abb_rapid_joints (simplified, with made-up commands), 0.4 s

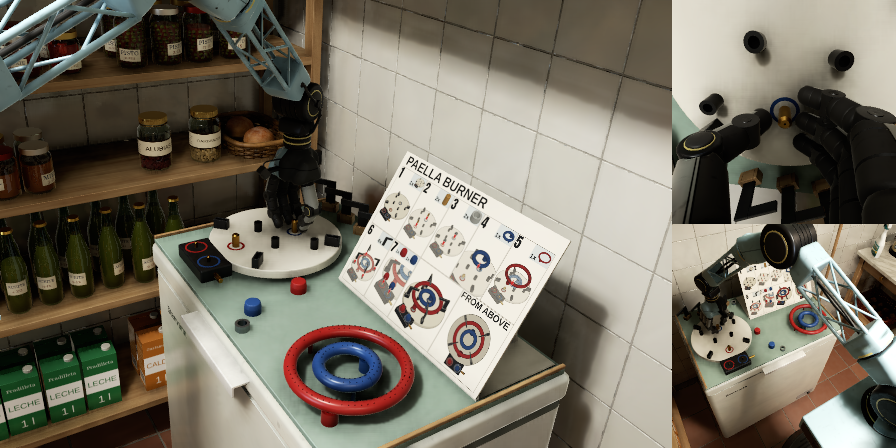R joints -13 60 10 77 -12 43 -70, 819 256 925, 1 0 -100, -12 99 0, 25, tips 0 -25 176, 30 23 178, 0 23 178, -30 23 178. Torso joints 651. Base. Camera 119 -906 1623, 51 73 -46, 83 -55 5
MoveAbsJ [-12.9,59.8,9.6,77.4,-12.2,43.4,-70.2], v10, fine, tool0;
g_MoveTo 25.1;
Set_thumb [0.0,-25.4,175.7];
Set_index [30.3,22.8,177.9];
Set_middle [0.0,23.0,178.3];
Set_ring [-30.3,22.6,177.8];
Set_torso [651.3];
Set_base [0.0,0.0,0.0];

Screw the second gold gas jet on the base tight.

MoveAbsJ [-7.7,61.1,18.4,77.1,-22.8,45.2,-104.2], v100, fine, tool0;
g_MoveTo 24.8;
Set_thumb [0.0,-25.2,175.7];
Set_index [30.3,22.0,178.3];
Set_middle [0.0,23.1,178.7];
Set_ring [-30.3,22.9,177.9];
